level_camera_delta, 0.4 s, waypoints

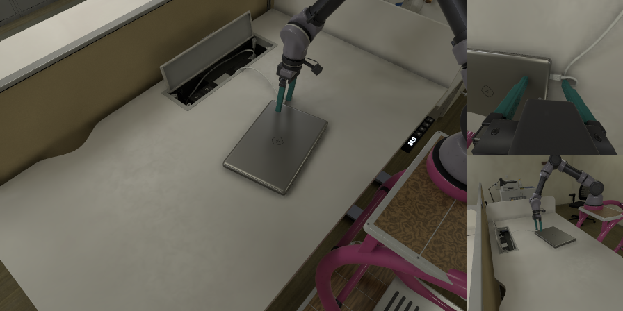R 155 893 923, -10 98 -16, 51 19 84, 72. Camera 922, -1 79 62, 100 2 0

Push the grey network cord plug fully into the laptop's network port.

R501511500501500500496
